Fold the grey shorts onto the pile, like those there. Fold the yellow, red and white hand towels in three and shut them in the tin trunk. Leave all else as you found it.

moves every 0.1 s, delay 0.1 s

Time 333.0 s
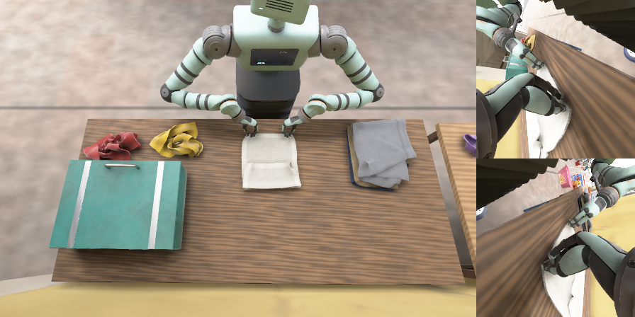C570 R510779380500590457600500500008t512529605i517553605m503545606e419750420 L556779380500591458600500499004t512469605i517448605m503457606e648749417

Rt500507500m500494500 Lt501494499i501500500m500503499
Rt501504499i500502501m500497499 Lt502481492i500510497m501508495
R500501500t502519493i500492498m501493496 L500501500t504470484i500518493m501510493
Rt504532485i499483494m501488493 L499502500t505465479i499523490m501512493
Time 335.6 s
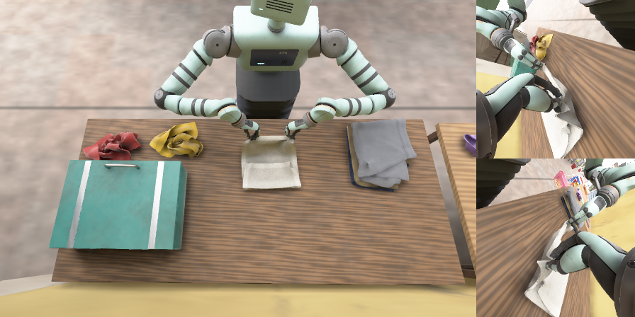C570 R510756364500596473600500499000t512532605i517546604m503544606e421729399 L555756364501596473600499499000t513457602i519448605m504468601e645728397

R500494494 L500494494
hold
hold
hold
hold
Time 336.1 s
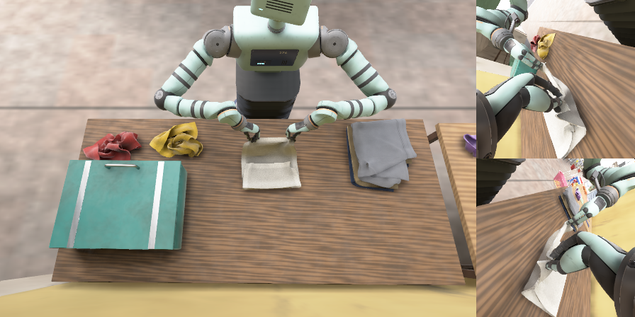C570 R510754363500597475600500499000t512532605i517546604m503544606e422728397 L555754363501597474600499499000t513457602i519448605m504468601e645727396

hold
R499500500 L501500501
hold
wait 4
R500498500 L500498500501500500500
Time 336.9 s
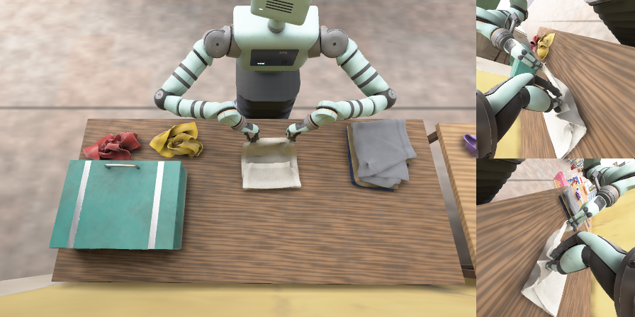C570 R510755362500597475600500499000t512532605i517546604m503544606e422729398 L555755363501597474600499499000t513457602i519448605m504468601e645727396

R500494495502500500500 L500494495502500500500
R500490490504500500500 L501490489504500500500e494497493
R500488485506500500500 L501488484506500500500
R500487481507500500500e511494487 L500487480507500500500
